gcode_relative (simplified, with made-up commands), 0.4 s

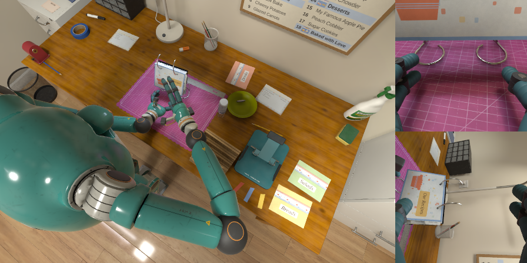R 393 -119 283, 47 87 -15, 17 8 98, 120, tips 0 -69 145, 12 68 146, -12 68 147. L 463 -10 48, 90 16 -40, 15 -99 -6, 100, tips 0 59 145, 12 -57 146, -12 -58 147. Base. Camera 123 -444 948, 28 20 -94, 55 -84 -1

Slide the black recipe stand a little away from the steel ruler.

T1 G91 G1 X0.0 Y0.0 Z0.0 A0.0 B0.0 C0.0 S120.1
T2 G91 G1 X7.7 Y2.6 Z-4.1 A0.0 B0.0 C0.0 S99.7
